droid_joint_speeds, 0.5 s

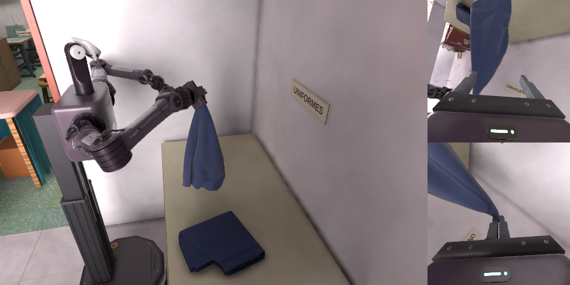R joints 120 61 -101 117 -17 8 -22, 549 -29 596, 53 82 -21, -46 48 74, 2. L joints 55 108 -58 131 -16 28 95, 453 225 434, 52 -75 -40, 76 62 -17, 96. Torso joints 834. Base. Camera 385 -1174 1033, 15 84 -52, 98 -19 -1

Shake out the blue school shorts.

[0.03, 0.00, -0.05, -0.12, 0.02, 0.31, -0.68, 0.99, -0.08, -0.20, -0.15, -0.07, 0.31, -0.01, -0.24, 0.17, 0.000, 0.000, 0.000, 0.000]
